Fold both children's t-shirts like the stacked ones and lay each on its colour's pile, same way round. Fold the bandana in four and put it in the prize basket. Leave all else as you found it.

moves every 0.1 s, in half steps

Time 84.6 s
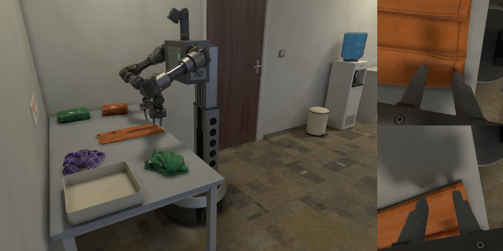C521 R427660695511597478593497537035e378585755 L444660662489597521593503537034e450576588

R540516458495478503500 L520516501507478497500
R518508484
R500500500500498500500
R499500504
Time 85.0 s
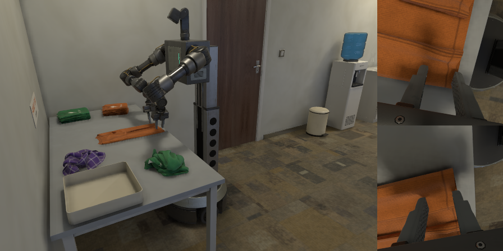C521 R432662689512597477589499546035e380588748 L446662662488597523589501546034e453579586

hold
hold
hold
hold
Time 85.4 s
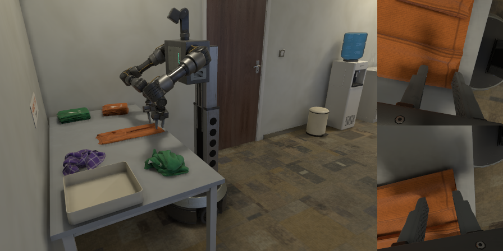C521 R432662690512597477589499546035e380588748 L446662662488597523589501546034e453579586

R497500503
hold
hold
hold
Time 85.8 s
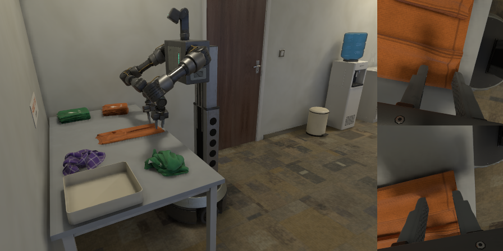C521 R432662690512597477589499546035e380588749 L446662662488597522589501546034e453579586

R500518500 L500518498502500500500
R498534502 L501534496
R497532503 L503532497
hold
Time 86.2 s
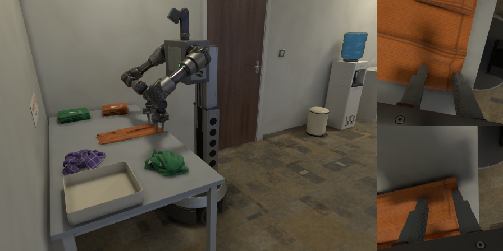C521 R432667690512597477589499546035e382591751 L447667662488597523589500546034e456583585

hold
hold
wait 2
L498500502
hold
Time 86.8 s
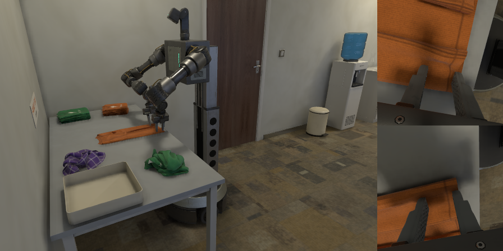C521 R432667690512597477589499546035e382591751 L446667662488596523589500546034e457583585

hold
L500498500
hold
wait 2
L500502500
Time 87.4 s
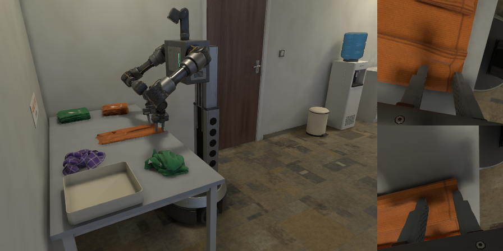C521 R432667690512597477589499546035e382591751 L446667662488596523589500546034e456583585

R500504500 L500504502
R500506498 L500506502
R500506498 L500506502
R502506498 L500506502
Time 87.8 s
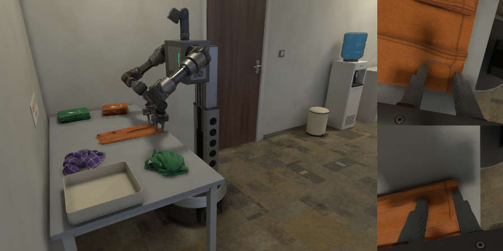C521 R432668690512597477589499546035e382592751 L446668662488596523589500546034e457583586

R502506498 L500506502
R500506498 L500506502
R500506500
R500506500500500500496 L500506500500500500496
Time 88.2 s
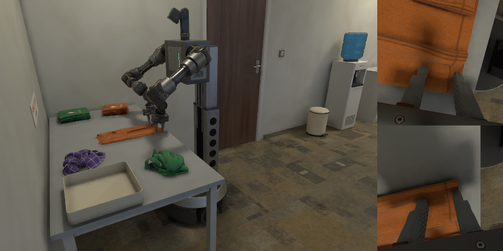C521 R432668690512597477589499546035e382592751 L446668662488596523589500546034e457584586

R498506500 L498506500
R497506497500500500492 L496506499500500500494
hold
R494506499500500500496 L495506497500498500496
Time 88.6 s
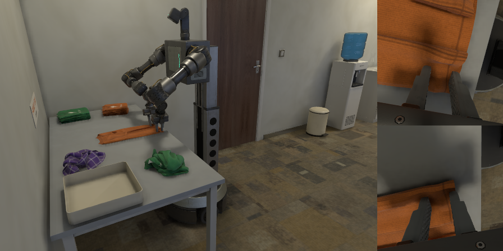C521 R432668690512597477589499546027e382592751 L446668663488596523589500545027e457584586

R494506499
R494506499500500500496 L495506497500500500496
R494506499 L495506497
R494506499500500500495 L495506497500500500495
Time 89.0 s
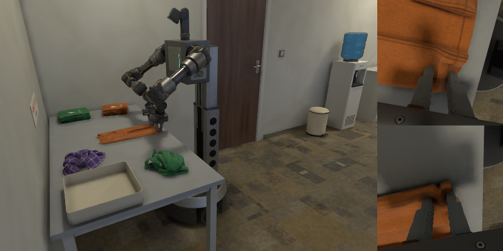C521 R431668689513597477589499546020e382592752 L445668662488596524589500546019e457583586

R494506499 L495506497
R494506499500500502496 L495508497498500502496
L495506497
R494506499502500500494 L495506497500500500494
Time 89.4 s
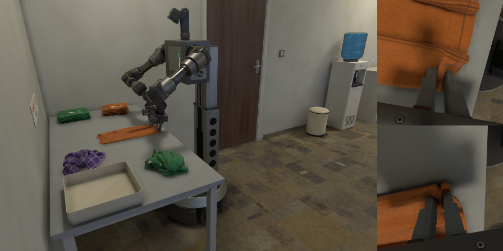C521 R430668689512596477589500546012e382592752 L445668662488596523589501546012e456583586

R494506499502500500494 L495506497500500500494
R495506497 L497506497
hold
hold
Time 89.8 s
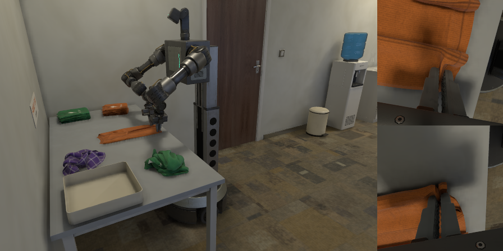C521 R430668689512597477589500546005e382591751 L444668662488596523589500545006e457583585

R498506500500500500490
L497508497
hold
hold
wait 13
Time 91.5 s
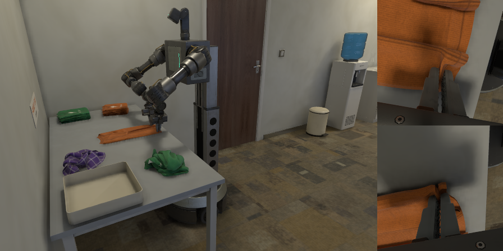C521 R430668689512597477589500546004e382591751 L444668662488596523589500545006e457583585

R494478501 L497478495
R490448498 L494450492498498500500
R483428492e469442474 L486428491
R482426490e462422467 L482426490
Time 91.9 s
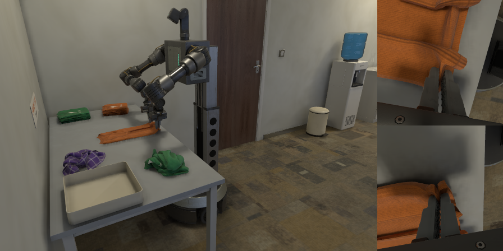C521 R428660688512597477589500546004e379586749 L443660661488597523589501546006e453577585

R474428488e464416471 L475430486
R469432483e467412476 L467434482
R460438478e471412483 L460438478
R454440475e475420492 L454440475
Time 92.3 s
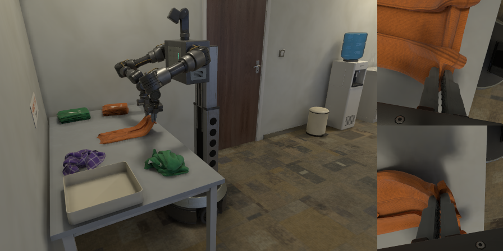C521 R422647685512597477589500546004e372569744 L437647657488597522589501546006e449565583

R449444474 L449444472
R445448471 L443448471
R438454467 L438452467
R434460466 L436460465
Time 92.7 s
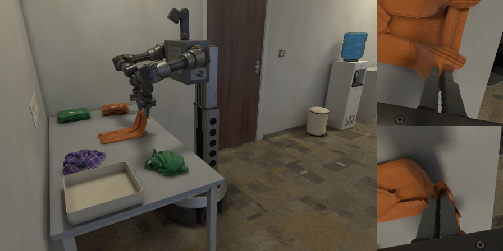C521 R411636680512597477589500546004e369558744 L426636652488597522589501546006e449554579

R430466463 L433466462e502460490
R428472463 L428472463
R427480463 L427478461
R425484462 L425486460
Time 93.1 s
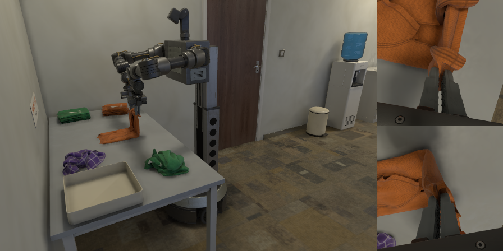C521 R397630673512597477589499546004e368552744 L412630645488597523589500546006e450548578

R425494462e501484486 L423492460
R430498463e503486480 L428498463
R454500475e502488482 L454500475
R482500490
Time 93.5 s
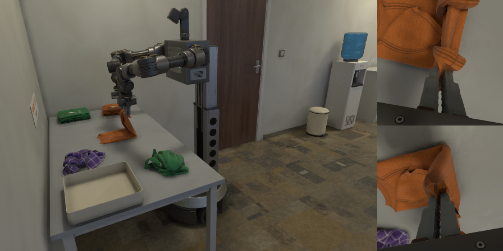C521 R385629666513597477589499546004e369549740 L399629638488597523589500546006e448546580

hold
hold
hold
hold
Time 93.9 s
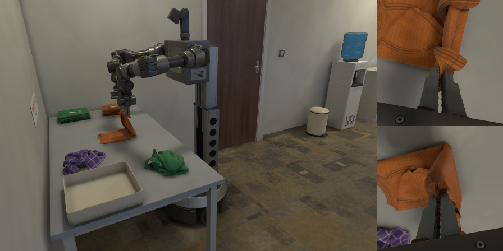C521 R384629666512597477589500546004e369549740 L399629638488597522589501546006e448546580

hold
R500502500 L500504500
hold
hold
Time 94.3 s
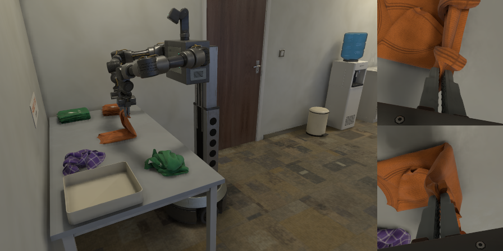C521 R384630666512597477589500546004e369549740 L399630638488597522589501546006e448546580

hold
hold
R473502485 L475500486
R447506471 L447504473500502500500
R430514463500502500500 L430514465
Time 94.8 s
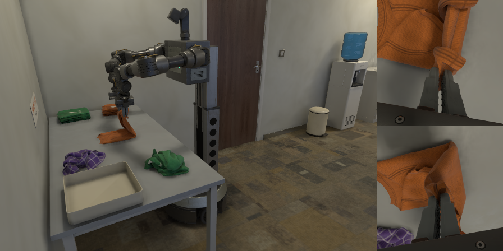C521 R381630664512597477589500546004e369549738 L396630636488597522589501546006e447546581

R430526465 L430526465
R436534467 L436534467
R442538468 L441536470e473514539
R447544471 L449542472e472518541
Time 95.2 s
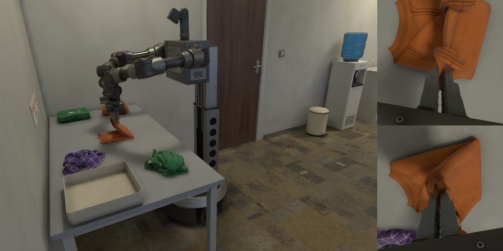C521 R367636657513597477589499545004e372551729 L381636629488597523589500545006e442549588

R450550476 L451548472e471524547
R456556478 L456556478
R461558481 L461560481
R469562485 L471564485
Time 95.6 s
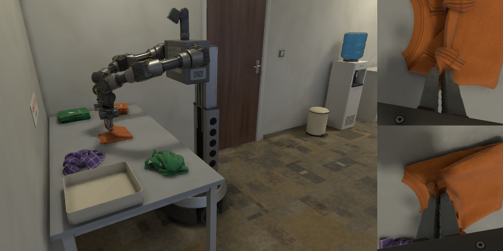C521 R358647652513597477589499545004e377557718 L372647624488597523589500545006e436555598

R476566488 L476566486
R485570493 L486568491
R491566494 L489564493
R495542497 L495544497
